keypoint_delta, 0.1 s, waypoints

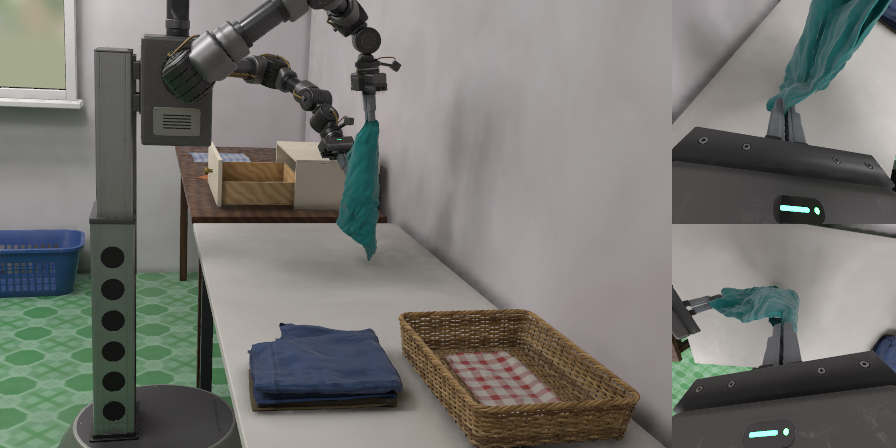R 110 230 2160, 12 99 2, 54 -5 -84, 2. L 66 420 2332, 42 69 -60, -83 2 -55, 2. Base. Camera 666, 1 24 97, 100 -6 0

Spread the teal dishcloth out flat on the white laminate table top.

R506507478493501500506499499 L515470499474518507484517508 B500500500
